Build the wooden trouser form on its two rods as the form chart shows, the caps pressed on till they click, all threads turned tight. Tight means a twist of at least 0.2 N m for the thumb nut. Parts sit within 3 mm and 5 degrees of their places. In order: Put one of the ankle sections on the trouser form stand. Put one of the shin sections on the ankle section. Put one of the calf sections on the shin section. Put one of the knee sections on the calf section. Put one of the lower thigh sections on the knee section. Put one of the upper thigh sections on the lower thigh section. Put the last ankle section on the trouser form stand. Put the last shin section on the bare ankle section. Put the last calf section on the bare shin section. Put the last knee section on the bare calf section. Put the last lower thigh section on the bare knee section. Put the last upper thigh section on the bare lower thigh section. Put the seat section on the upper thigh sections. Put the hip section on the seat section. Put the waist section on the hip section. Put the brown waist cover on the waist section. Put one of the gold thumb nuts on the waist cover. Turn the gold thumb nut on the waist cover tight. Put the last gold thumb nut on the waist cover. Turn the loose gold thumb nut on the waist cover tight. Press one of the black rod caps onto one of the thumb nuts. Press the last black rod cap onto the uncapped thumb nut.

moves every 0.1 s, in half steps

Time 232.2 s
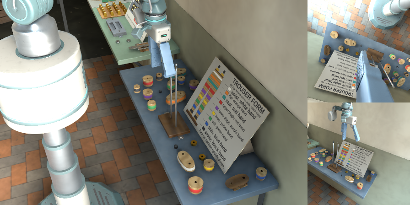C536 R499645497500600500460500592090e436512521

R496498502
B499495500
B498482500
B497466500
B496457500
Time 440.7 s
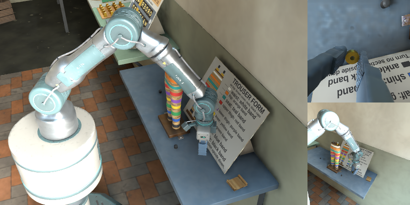C536 R542744506503599513516487598025e471613507

R486378522500446500500
R482374528498430501500
R479374531499424503500
R476374535501418502500
R477376537501414502500
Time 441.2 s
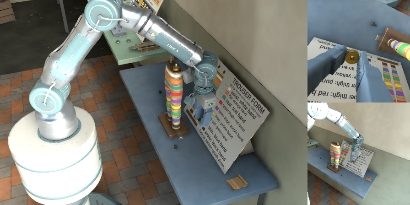C536 R537712513496599512456488589025e457600513

R476378539499408503500
R474382540498404501500
R472394541500400500500
R471408543499400503500
R472426545499400503500
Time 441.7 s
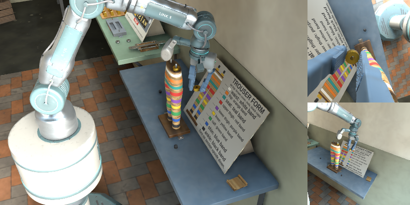C536 R531683523489599504403489523025e446593519

R472442545498400501500
R472454545500400500500
R472462545500400500500
R474468544500400500500
R474472544500402500500
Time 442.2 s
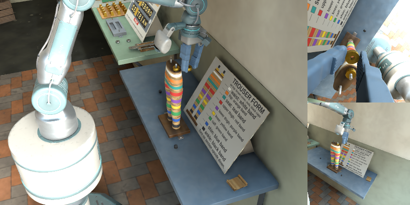C536 R524672535491599493423489437025e438589525

R475476546500402500500
R475478546500402500500
R471484548500404500500
R469490553500408500500
R468498556502430499500
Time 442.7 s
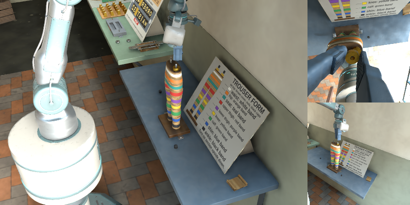C536 R518667546499599488492488401025e428586528

R469506558502464499500
R474508544502488499500
R486504522
hold
hold
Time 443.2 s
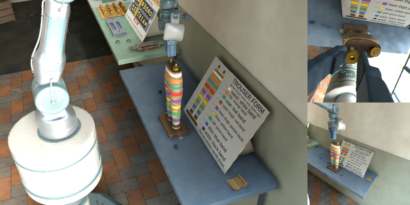C536 R513669557502599489517489402025e425585529

hold
hold
R498506501498500501500
R498514501
R498518501
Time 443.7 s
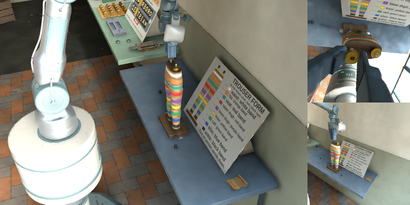C536 R513671557501599488517488402025e425585530

R497516499
R497516499
R497518499
R498522501
R498522501
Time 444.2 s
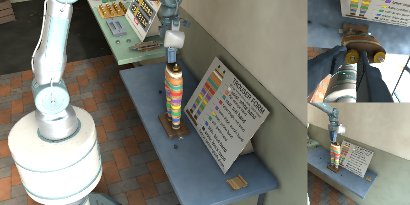C536 R513676557501599488517488402025e427585530

R497514499
hold
hold
R496504500500522500500
R491504500500550500500
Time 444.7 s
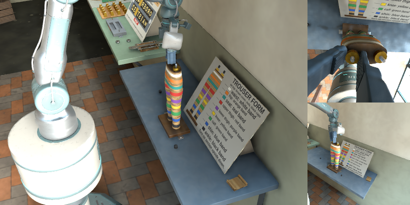C536 R513677557501599488511488401025e427586530

R487502501502582499500
R486502504502602499500
R485502506500614500500
R487502510501618502500
R488502512503618501500
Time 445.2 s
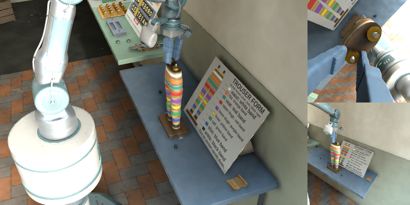C536 R510678558491599493422488438025e430586531

R491502515502618499500
R494502516502618499500
R497502517502618499500
R500502515502618499500
R505502515502618499500
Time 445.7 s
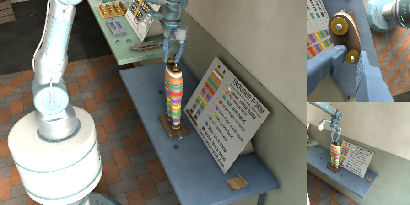C536 R509678561489599504405488528025e430586529

R506502515502618499500
R509502511502618499500
R510502509502618499500
R511502506502616499500
R512502503502616499500
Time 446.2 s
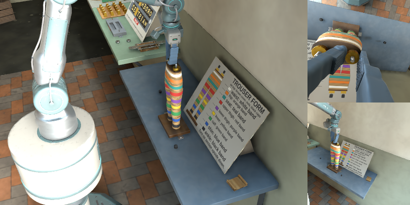C536 R512678564499599512489488599025e427585528

R513502501502616499500
R512502497501614497500
R511500495499612498500
R509500491502610499500
R507500490502608499500
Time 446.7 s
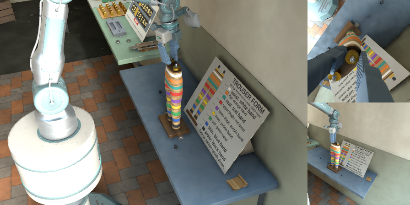C536 R515678562510599508579488560025e423584527

R504500489499608498500
R503500488499608498500
R501500487500608500500
R497500488500610500500
R494500487499610498500
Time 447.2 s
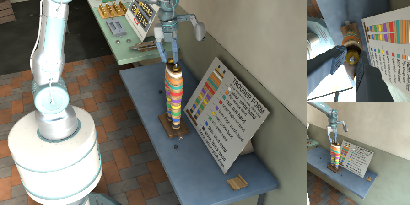C536 R516678559511599496594488468025e424584528

R494500487499608498500
R495500489500590500500
R496500491500566500510
R499500492499536498500
hold
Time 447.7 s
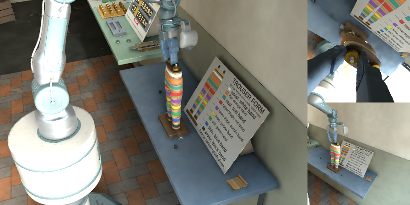C536 R515678557507599491560488421026e425585530

hold
R497496499500496500500
R501494502500476500500
R506492504500450500500
R509494509500422500500
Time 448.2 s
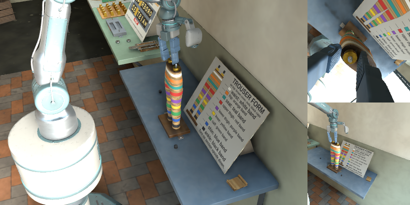C536 R516678557509599492573488432035e425585529

R508496512500402500500
R505498515502392499500
R500496515502390499500
R497496517502390499500
R494498516500392500500
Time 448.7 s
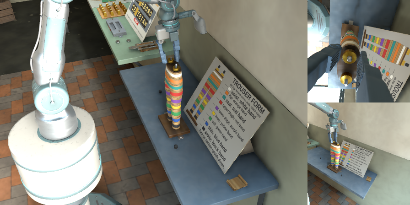C536 R517677562511599504595488530035e424584528

R491500515500392500500
R489498514502392499500
R485498511502390499500
R482498508500388500500
R480498504500386500500
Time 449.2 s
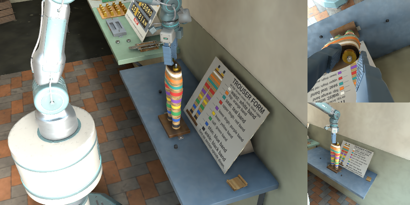C536 R514677565505599511535488593035e425585528

R481496502500386500500
R481498496500384500500
R480498494501384502500
R481498491499384503500
R484498488498384501500
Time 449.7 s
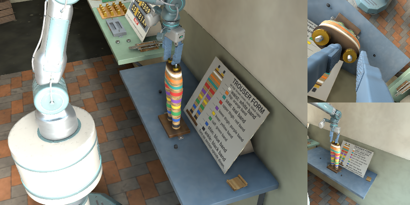C536 R510677564493599510436488576035e427585528

R486498484500382500500
R492498482500382500500
R496498480498384501500
R498498481498384501500
R501498482498384501500
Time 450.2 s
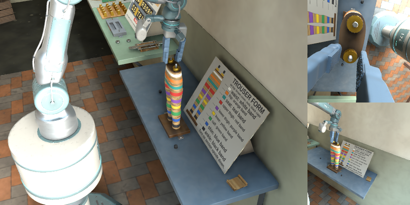C536 R508677559489599497405488470035e429586530

R505498482498382501500
R511498484499382498500
R514498487499384498500
R514498492499386498500
R514498496498390501500
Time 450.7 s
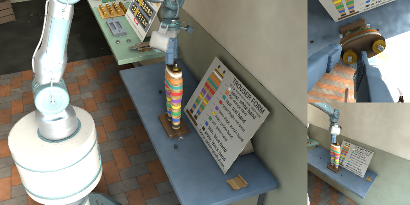C536 R511677556496599489471489405035e428586530

R511498500500410500500
R508498503499436498500
R503498501499466498500
R500496500499488498500
hold
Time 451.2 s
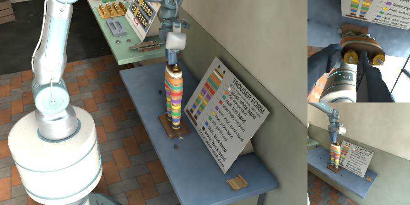C536 R513678556502599488521488403035e427585530

hold
R498498501500502500480
hold
hold
hold
R498498496502502499500
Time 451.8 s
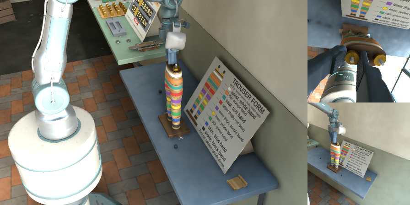C536 R513678557502599488520488403025e427585530

R494498496502522499500
R490498498500546500500
R487498499501574502500
R486498502501594502500
R485498505500606500500
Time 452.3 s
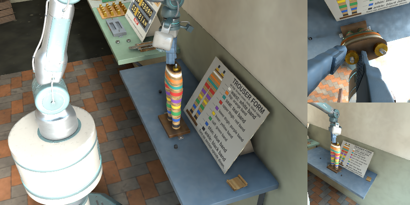C536 R512678557498599488480488403025e428586531

R485498506502608499500
R487498510503610501500
R488498512503610501500
R491498515500610500500
R494498516500608500500
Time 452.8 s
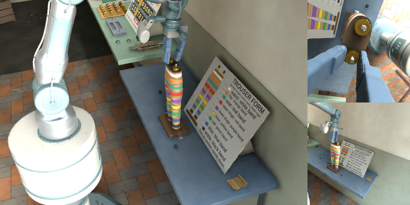C536 R509678559488599497404488474025e430586530

R497498517502608499500
R501498517502610499500
R503498516502610499500
R506498515502610499500
R508498514502610499500
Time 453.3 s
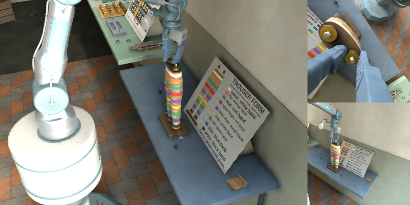C536 R510678562491599508427488567025e429586529

R511498510502608499500
R512498508501608497500
R513498505501610497500
R514498502501608497500
R513498499501606497500
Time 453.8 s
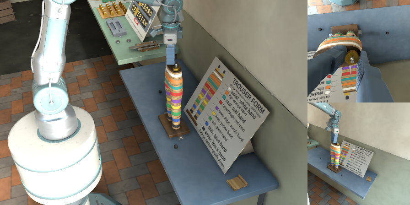C536 R513678564502599512517488598025e425585528

R512498497501604497500
R511498495499604498500
R509498491499602498500
R507498490499600498500
R506498489500600500500
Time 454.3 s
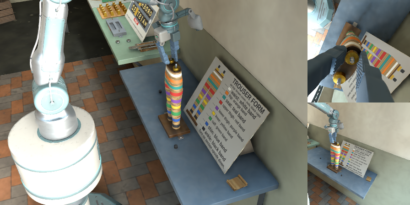C536 R515678562511599506589488544025e423584528

R503498488500600500500
R501498487499602498500
R498498486499602498500
R496498486500602500500
R494498487500598500500
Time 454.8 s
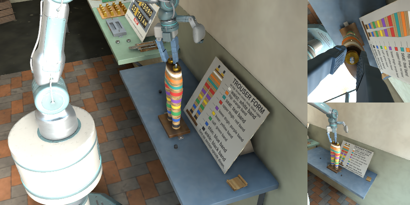C536 R516678559511599495588488454025e424584529

R494498487500580500500
R495498489500558500510
R499498492498532501500
hold
hold
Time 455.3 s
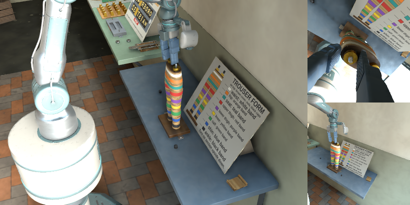C536 R515678557507599491559488420035e426585530

R497498499500496500500
R500496500500476500500
R503496503500450500500
R506496508502422499500
R506498513502400499500
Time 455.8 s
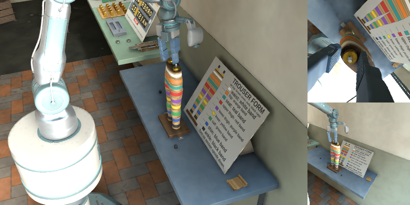C536 R516678558510599494582489444035e425585529

R505496515499392498500
R501496517499390498500
R498498516502390499500
R494498516502392499500
R491498515500392500500
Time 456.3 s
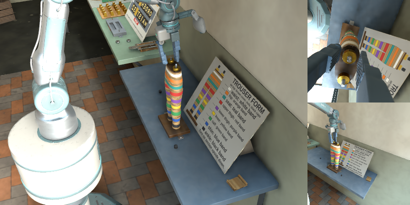C536 R517678562511599505591488539035e424584528

R487498515500392500500
R485498511500390500500
R484498507502388499500
R480498504501386502500
R481498502501386502500
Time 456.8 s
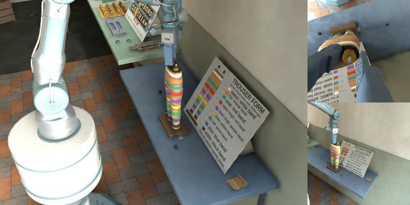C536 R513678565502599512515488598035e425585528

R481498497500384500500
R480498494500384500500
R480498489500384500500
R484498488500384500500
R488498483498382501500
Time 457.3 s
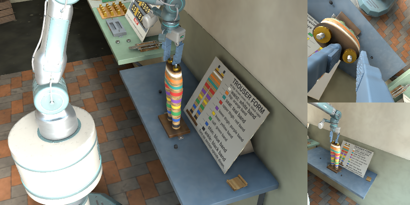C536 R509678563491599509421488561035e428585529

R492498482498382501500
R495498483498384501500
R498498481498384501500
R501498482498384501500
R505498482500384500500
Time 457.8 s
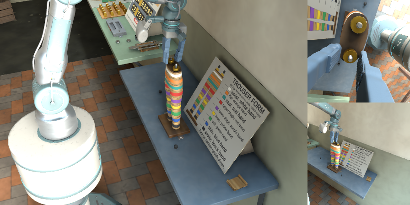C536 R508678559489599497405488470035e429586530

R511498484500384500500
R514498487499382498500
R514498492499384498500
R514496496499390498500
R511498500499410498500
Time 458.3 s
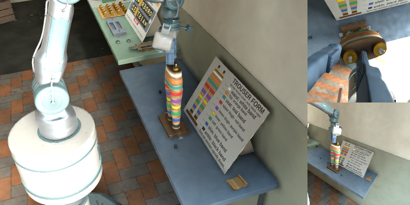C536 R512678556498599489490489401035e428586530

R507498501499436498500
R503498501499466498500
hold
hold
R497496499500500500500
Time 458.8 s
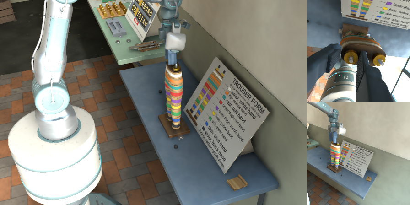C536 R513678556503599489520488403035e427585530

hold
hold
R498498501500502500480
hold
R497498499500500500500
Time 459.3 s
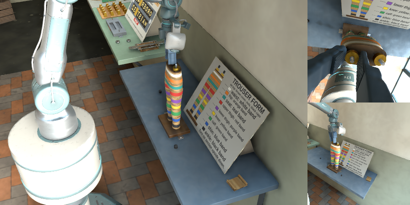C536 R513678557502599488520488403025e427585530

hold
R498498496500504500500
R497498497500522500500
R492498497502544499500
R489498500502572499500
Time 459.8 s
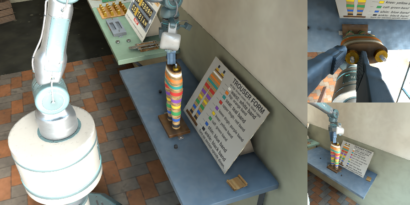C536 R513678557501599488505488401025e427585530

R486498502500596500500
R485498505501606502500
R485498506501608502500
R489498509503610501500
R490498511502610499500
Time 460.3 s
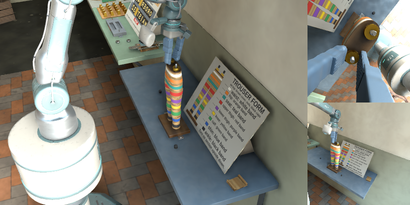C536 R510678558491599493422488438025e430586530

R492498512500610500500
R495498513500610500500
R498498514502610499500
R500498515502608499500
R502498514502608499500
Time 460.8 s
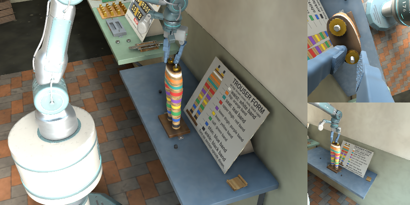C536 R509678561489599504406488532025e430586529

R506498513500610500500
R508498512500610500500
R509498509502610499500
R512498508502610499500
R513498505502608499500
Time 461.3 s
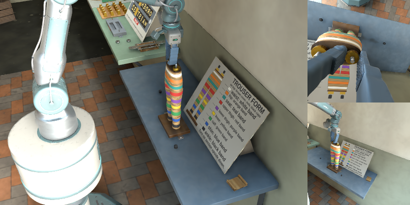C536 R512678564497599512478488597025e427585528

R512498501501608497500
R513498499499606498500
R512498497500604500500
R511498495499604498500
R509498491499602498500
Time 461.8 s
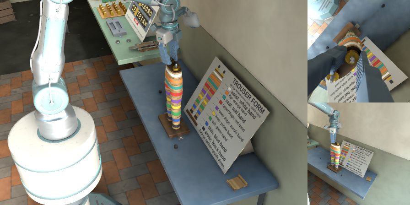C536 R515678563509599508574488566025e424584527

R507498490499600498500
R504498489499600498500
R501498488499600498500
R500498489500602500500
R499498487500602500500
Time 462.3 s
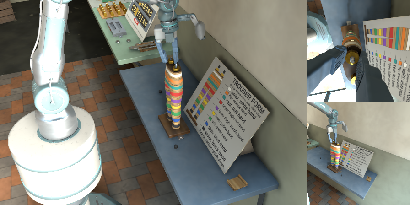C536 R516678560512599498597488480025e423584528

R497498488500602500500
R494498487500598500500
R495498489500580500500
R498498490498558501510
R499498492498532501500
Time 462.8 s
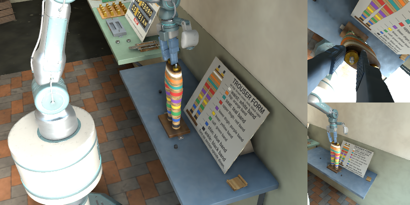C536 R515678558508599491563488423027e425585529

R499498494500512500500
hold
R497496499500494500500
R501496502500474500500
R504496505500450500500
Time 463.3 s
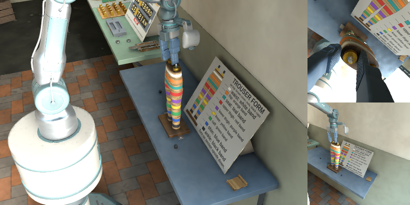C536 R516678557508599492568488428035e425585529

R506498508500422500500
R508498512500402500500
R505498515499392498500
R501496517501390497500
R497496517502390499500
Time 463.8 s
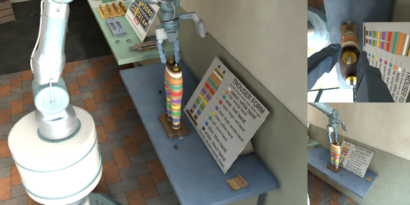C536 R517678561512599500599488500035e424584528

R494498516500392500500
R491498515500392500500
R488498512502392499500
R484498509502390499500
R482498508500388500500
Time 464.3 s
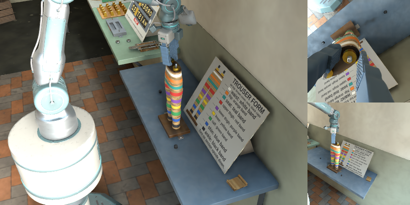C536 R515678564507599511554487583035e424584528

R481498506500386500500
R481498502501386502500
R481498496501384502500
R482498493500384500500
R483498490500384500500
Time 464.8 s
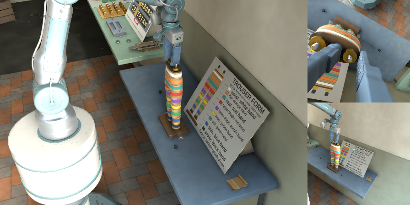C536 R510678564494599511445488582035e427585528

R484498488498384501500
R487498486498382501500
R490498483500382500500
R494498481500384500500
R497498479498384501500
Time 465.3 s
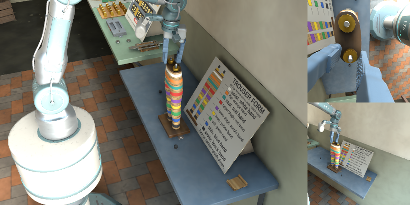C536 R508678560488599500401488491035e429586529

R503498481498384501500
R506498484500384500500
R509498485499382498500
R512498488499382498500
R514498492497386499500
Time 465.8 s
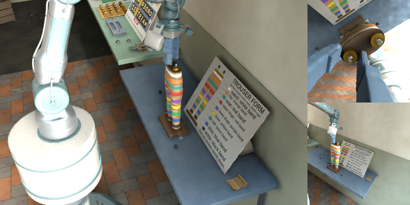C536 R510678557494599491452489413035e429586530

R515498495499390498500
R511498500499410498500
R507496501499436498500
R503496503500466500500
R500498500500488500500
